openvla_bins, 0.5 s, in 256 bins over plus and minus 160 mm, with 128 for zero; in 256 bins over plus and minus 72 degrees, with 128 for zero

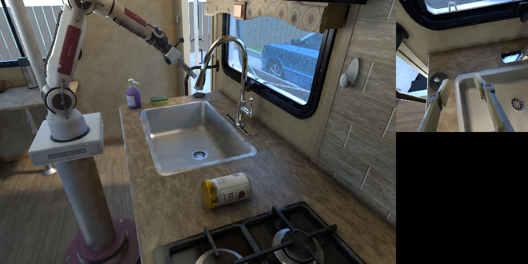R -36 -319 1295, 66 54 52, 34 41 -85, 54. Camera 713, -2 -87 -49

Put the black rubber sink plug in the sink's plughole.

138 145 208 131 118 127 96
